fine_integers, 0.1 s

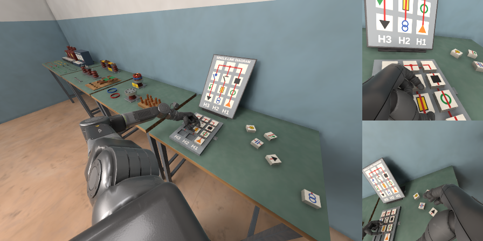R 460 -61 373, -22 87 -45, 97 14 -20, 96, tips 15 -12 123, 21 106 124, 4 106 125, -13 107 122, -28 104 102. L 402 474 52, 26 -72 -65, -94 -34 -1, 30, tips 14 -15 124, 14 -76 125, 6 -45 63, -10 -43 56, -22 -42 51. Base. Head 57 39. Camera 56 74 546, 40 65 -64, 84 -54 -3
45962,-6051,37283,-14778,-15063,-6767,9600,1494,-1203,12307,2111,10566,12424,395,10634,12532,-1255,10670,12162,-2815,10437,10222,40178,47420,5163,20304,-14316,9436,3023,1380,-1534,12423,1420,-7602,12536,612,-4511,6290,-1000,-4262,5596,-2196,-4186,5075,0,0,0,9991,6793

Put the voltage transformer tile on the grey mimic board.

45960,-6043,37282,-14774,-15050,-6763,9600,1492,-1200,12307,2112,10562,12425,393,10631,12533,-1256,10666,12164,-2816,10434,10224,40205,47347,7086,20295,-14326,9420,2903,1482,-1660,12421,1422,-7664,12536,612,-4350,6906,-999,-4001,6053,-2148,-4027,5383,3,-9,0,9971,6795
